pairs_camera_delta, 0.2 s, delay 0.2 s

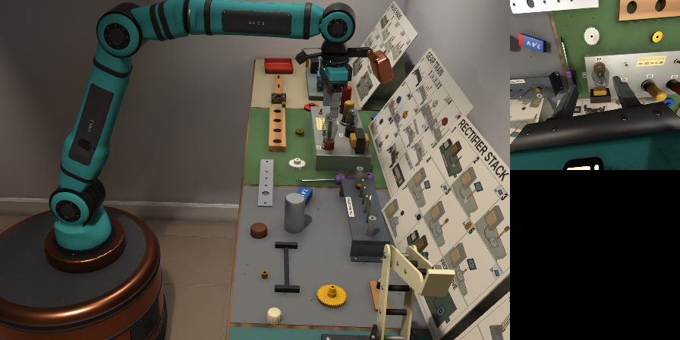R 199 -166 1466, -1 86 51, -13 -51 85, 64. Camera 1626, 1 -86 -51

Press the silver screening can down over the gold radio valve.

position x=-34 y=+43 z=-84 rotation rx=+0.4 ry=-16.7 rz=-10.0 grip=+3
